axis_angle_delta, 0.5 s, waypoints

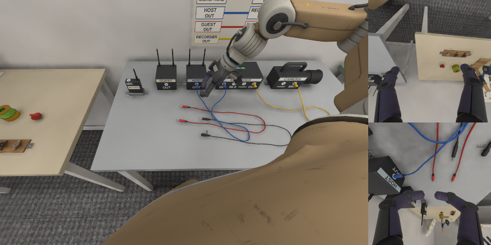R 413 -300 112, 32 36 -88, -75 66 0, 18, tips 0 -18 130, 0 17 131. L 410 422 198, 47 -17 -87, 35 94 0, 126, tips 0 75 146, 0 -74 147. Base. Head -29 57. Camera 81 -32 525, 47 -27 -84, -49 -87 0

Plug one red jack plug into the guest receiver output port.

right position: -0.1 -0.1 0.0; index: 0.0 0.1 0.0
left position: -0.1 -0.1 0.1; rotation: 0.29 0.74 0.61 0.1
base: 1.1 3.1 1.1
